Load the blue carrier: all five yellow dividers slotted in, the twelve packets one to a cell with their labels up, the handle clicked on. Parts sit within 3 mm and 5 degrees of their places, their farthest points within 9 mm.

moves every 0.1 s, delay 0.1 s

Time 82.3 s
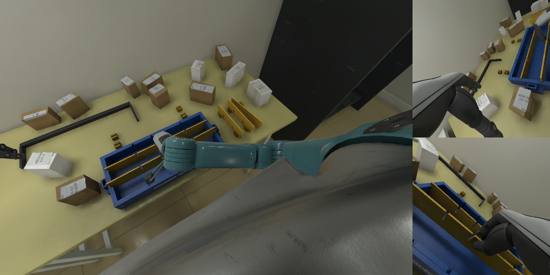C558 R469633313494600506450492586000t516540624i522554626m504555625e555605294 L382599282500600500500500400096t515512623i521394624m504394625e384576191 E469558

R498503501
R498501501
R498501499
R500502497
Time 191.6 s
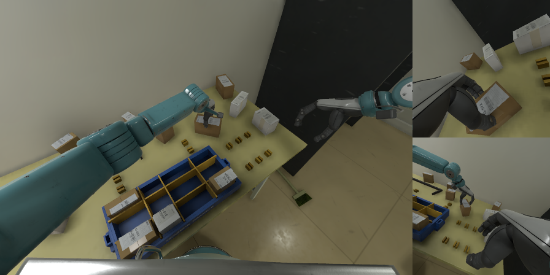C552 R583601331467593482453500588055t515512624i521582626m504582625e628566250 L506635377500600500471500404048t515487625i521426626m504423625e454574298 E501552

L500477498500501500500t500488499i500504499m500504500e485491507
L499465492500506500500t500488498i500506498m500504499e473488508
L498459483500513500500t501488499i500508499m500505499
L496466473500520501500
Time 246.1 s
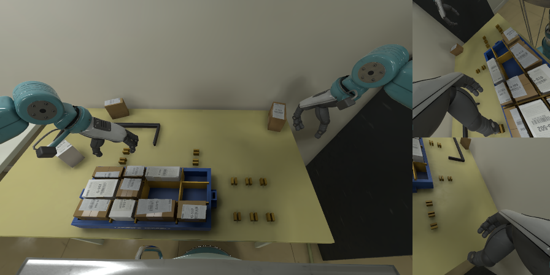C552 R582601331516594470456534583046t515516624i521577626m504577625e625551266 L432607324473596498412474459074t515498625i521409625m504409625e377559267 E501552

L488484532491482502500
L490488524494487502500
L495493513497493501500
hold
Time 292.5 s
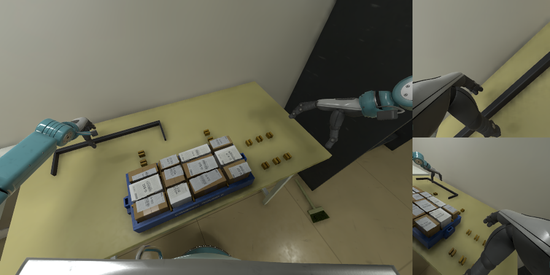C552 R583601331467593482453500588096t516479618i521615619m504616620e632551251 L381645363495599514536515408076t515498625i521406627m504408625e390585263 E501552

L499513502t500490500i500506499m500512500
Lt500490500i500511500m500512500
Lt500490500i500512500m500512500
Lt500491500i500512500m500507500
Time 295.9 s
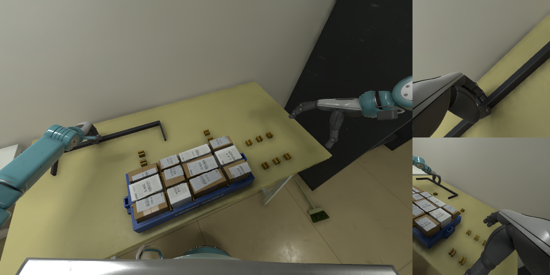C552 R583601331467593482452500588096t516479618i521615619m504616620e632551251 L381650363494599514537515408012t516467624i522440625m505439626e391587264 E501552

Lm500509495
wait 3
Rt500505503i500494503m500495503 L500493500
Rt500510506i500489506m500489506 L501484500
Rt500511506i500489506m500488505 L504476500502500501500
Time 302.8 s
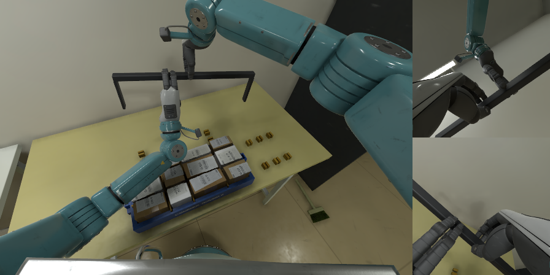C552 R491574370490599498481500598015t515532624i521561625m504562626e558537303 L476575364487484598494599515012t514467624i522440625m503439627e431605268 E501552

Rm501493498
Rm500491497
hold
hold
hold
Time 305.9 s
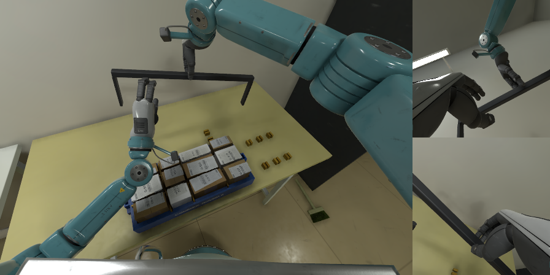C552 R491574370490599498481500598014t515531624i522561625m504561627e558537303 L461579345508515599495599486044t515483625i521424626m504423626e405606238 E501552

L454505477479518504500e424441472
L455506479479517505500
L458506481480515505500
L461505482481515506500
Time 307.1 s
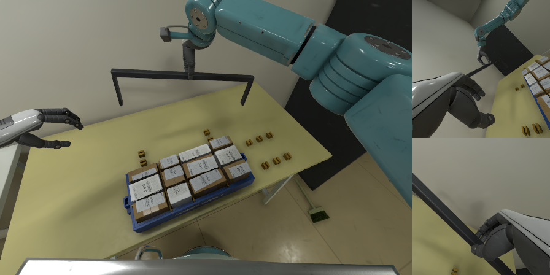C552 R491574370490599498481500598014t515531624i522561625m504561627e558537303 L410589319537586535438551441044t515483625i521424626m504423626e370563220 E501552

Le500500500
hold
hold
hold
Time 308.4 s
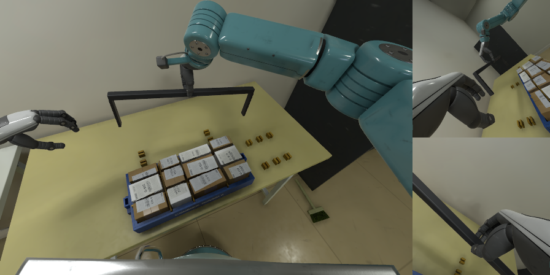C552 R490582351495600500475499597014t515531624i522561625m504561627e568540302 L409589319537587534437550441044t515483625i521424626m504423626e370564220 E501552

R498519451501495496500
R497519451501495496500e503506500
R497519454501495496500e499504500
R498517457501495497500e496506500
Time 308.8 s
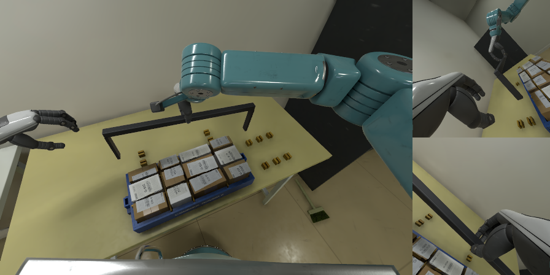C552 R489590331501600502468498595014t515531624i522561625m504561627e570543302 L409589319537587534437550441044t515483625i521424626m504423626e370563220 E501552

R498516462501496497500e495507500
R499517469501497497500e493508500
R498516479
R499517487500499499500
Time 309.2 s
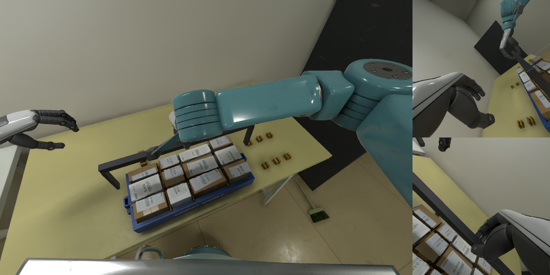C552 R488597316504600505463497593014t515531624i522561625m504561627e567547302 L409589319537587534437550441044t515483625i521424626m504423626e370564220 E501552

R500515494
R500510498
R500505500
hold
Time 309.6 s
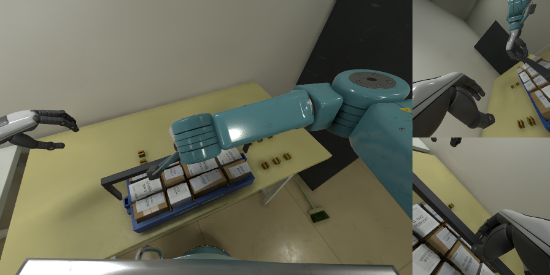C552 R488603313505600505462498593014t515531624i522561625m504561627e567550302 L409589319537587534437550441044t515483625i521424626m504423626e370564220 E501552

hold
hold
R500503500
R501505500
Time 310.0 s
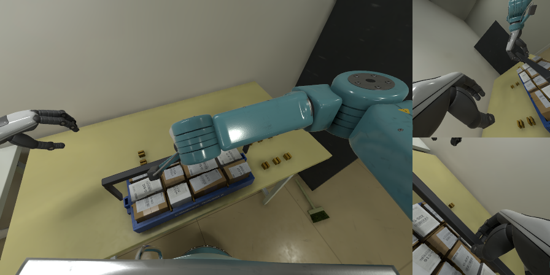C552 R488604313505600505462498593014t515531624i522561625m504561627e567550302 L409589319537587534437550441044t515483625i521424626m504423626e370564220 E501552

R502506500
R502506500500499501500
R502506500
R502505501
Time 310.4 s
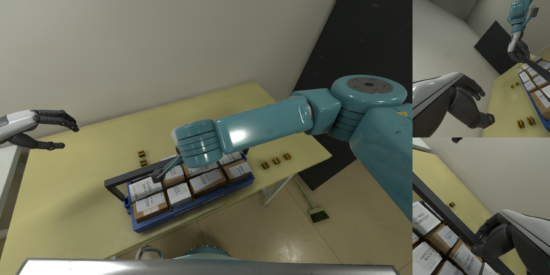C552 R488607313504600505462497592014t515531624i522561625m504561627e568552301 L409589319537587534437550441044t515483625i521424626m504423626e370564220 E501552

R501504501
R500504500
R500503500
R500503500
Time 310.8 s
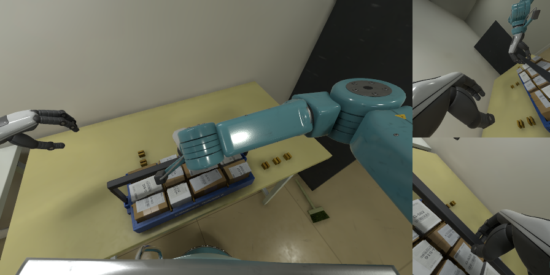C552 R489608314504600505462497592014t515531624i522561625m504561627e569553301 L409589319537587534437550441044t515483625i521424626m504423626e370564220 E501552

R500502500
R500502500
hold
R500501499
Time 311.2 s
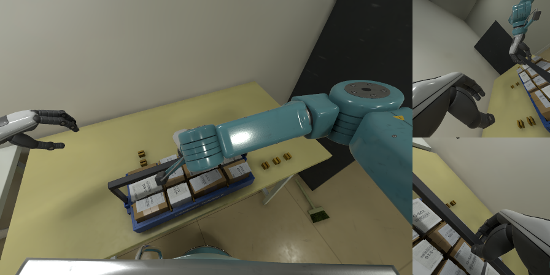C552 R489609314504600505462497592014t515531624i522561625m504561627e569554301 L409589319537587534437550441044t515483625i521424626m504423626e370564220 E501552

hold
hold
R500500500
hold
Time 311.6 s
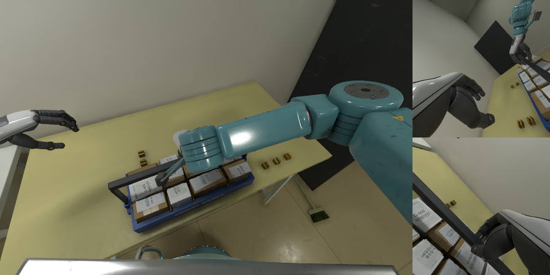C552 R489610313504600505462497592014t515531624i522561625m504561627e569554301 L409589319537587534437550441044t515483625i521424626m504423626e370564220 E501552

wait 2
R499501500
R498503500
R498504500
R499504500
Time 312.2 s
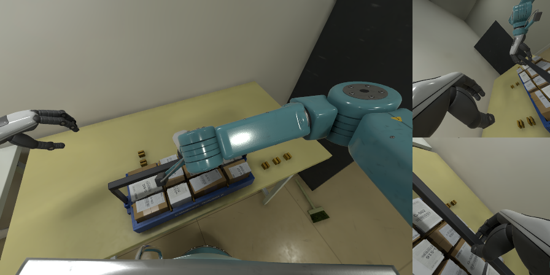C552 R488611313504600504462497592014t515531624i522561625m504561627e568555301 L409589319537587534437550441044t515483625i521424626m504423626e370564220 E501552

R500504500501500500500
R500504501e498499500
R500503500
R500503500
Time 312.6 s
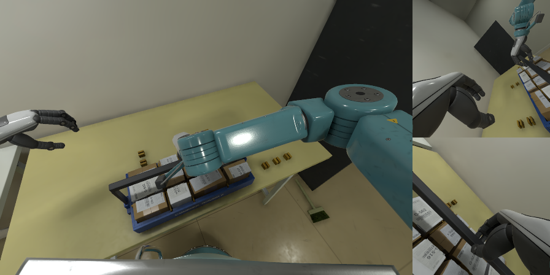C552 R488613314504600505462497592014t515531624i522561625m504561627e568555301 L409589319537587534437550441044t515483625i521424626m504423626e370564220 E501552

R500505500
R500505500
R500505500
R500505500
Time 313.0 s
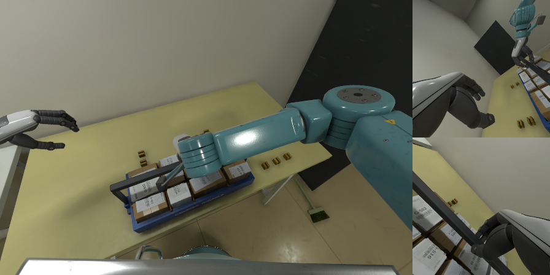C552 R488615314504600505462497592014t515531624i522561625m504561627e568557301 L409589319537587534437550441044t515483625i521424626m504423626e370564220 E501552

R500505500
R500504500
R500504500
R500503500
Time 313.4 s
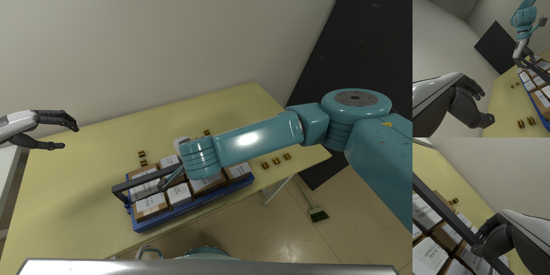C552 R488617314504600505462497592014t515531624i522561625m504561627e567558300 L409589319537587534437550441044t515483625i521424626m504423626e370564220 E501552

hold
hold
Rt501514496i499493498m500497499
Rt501513497m500492497
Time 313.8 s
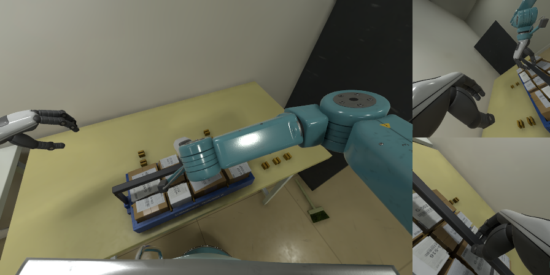C552 R488618314504600505462497592014t515531624i522561625m504561627e567558300 L409589319537587534437550441044t515483625i521424626m504423626e370564220 E501552

Rt502525491i499485494m500488494
Rt504535484i499478490m500484492
hold
Rm501485493
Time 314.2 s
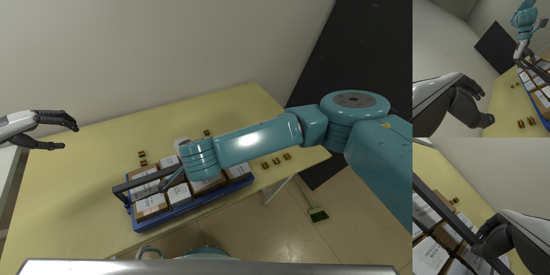C552 R488618314504600505462497592014t515532624i522560625m503560626e567558300 L409589319537587534437550441044t515483625i521424626m504423626e370564220 E501552

hold
R500500500
R500503500
R500506500
R501507500
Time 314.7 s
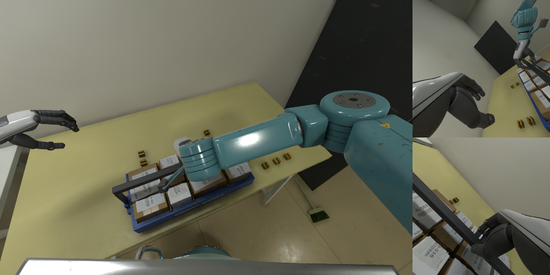C552 R488618314504600505462497592013t516532624i523560625m503560626e567559300 L409589319537587534437550441044t515483625i521424626m504423626e370564220 E501552

R501509500
R501510500
R501510500
R501511500
hold
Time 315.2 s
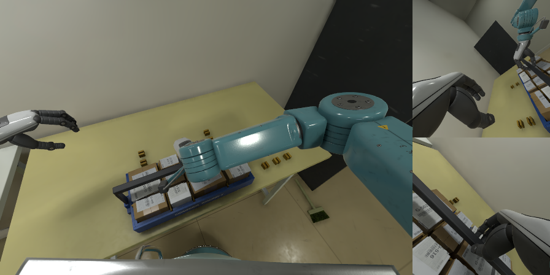C552 R488619314504600506462496592013t516531624i523560625m503560626e567559300 L409589319537587534437550441044t515483625i521424626m504423626e370564220 E501552

hold
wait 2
R501501501
R501502500
R501503500
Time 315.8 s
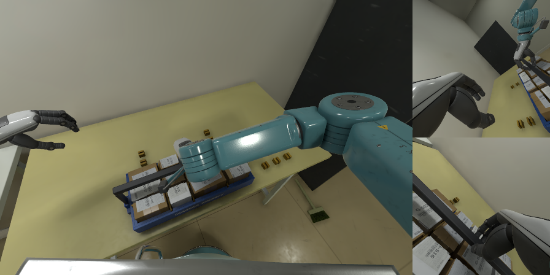C552 R488619314504600505462497592013t516531624i523560625m503560626e567559300 L409589319537587534437550441044t515483625i521424626m504423626e370564220 E501552

hold
hold
hold
R501500500
R501497500
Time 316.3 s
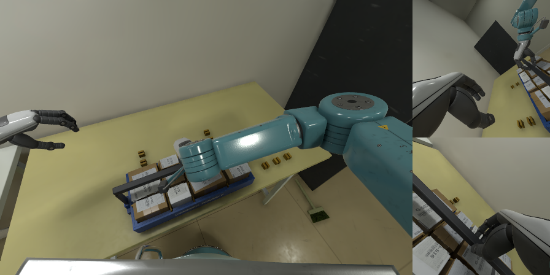C552 R488619314504600505462497592013t516531624i523560625m503560626e567559300 L409589319537587534437550441044t515483625i521424626m504423626e370564220 E501552

R501497500
hold
hold
R501496500
R501495500
hold
R501495500
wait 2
R500500499500500500500
hold
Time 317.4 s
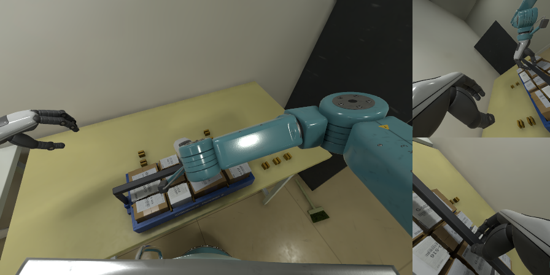C552 R488618313504600505462497592013t516532624i523560625m503560626e567559300 L409589319537587534437550441044t515483625i521424626m504423626e370563220 E501552

R501499499
hold
R500500500
hold
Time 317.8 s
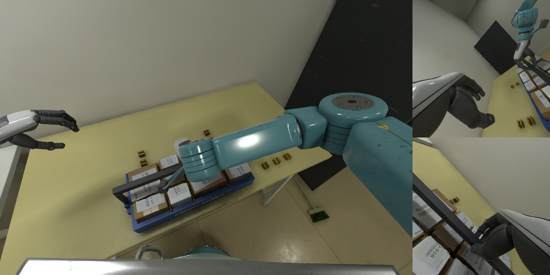C552 R488619314504600505462497592013t516532624i523560625m503560626e567559300 L409589319537587534437550441044t515483625i521424626m504423626e370564220 E501552

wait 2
Rt502525490i497485494m501489495
Rt500508498i499496499m500497499
Rt500499500i500501500m500501500
Rt500499500i501501500m500501500
Rt500499500i501502500m500502500
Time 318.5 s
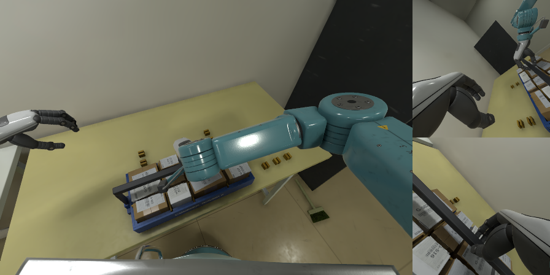C552 R488619314504600505462497592017t516530625i523562625m503562627e567559300 L409589319537587534437550441044t515483625i521424626m504423626e370564220 E501552

Rt500498500i501502500m500502500
Rt500495500i500506500m500508499
Rt500489500i499511500m500512499
Rt500486500i498516500m500515499
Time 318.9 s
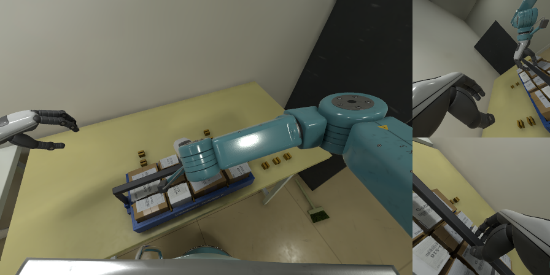C552 R488619314504600505462497592029t516524625i523568625m503569626e567559300 L409589319537587534437550441044t515483625i521424626m504423626e370564220 E501552

Rt500484500i498517500m500516499
Rt499490500i499511500
Ri499505500m501506500
Rm501501500
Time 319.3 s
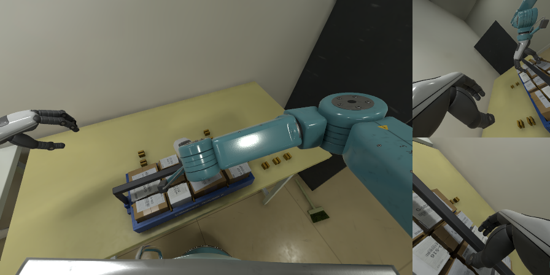C552 R488619314504600505462497592059t515510625i521584625m504585625e567559300 L409589319537587534437550441044t515483625i521424626m504423626e370564220 E501552

hold
R500496500
R501480500
R504465500
R511457500e512474504
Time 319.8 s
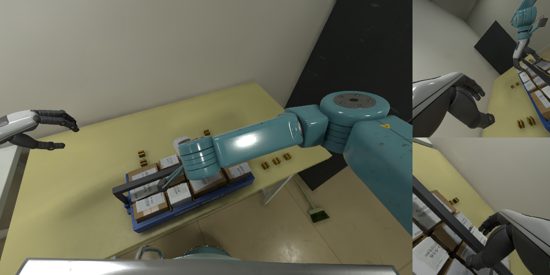C552 R488613314504600505462497592060t515509625i521584625m504584625e569556301 L409589319537587534437550441044t515483625i521424626m504423626e370564220 E501552

R518457500e519472503
R528462500e529476499
R534469499e534481495
R531476500e531485494
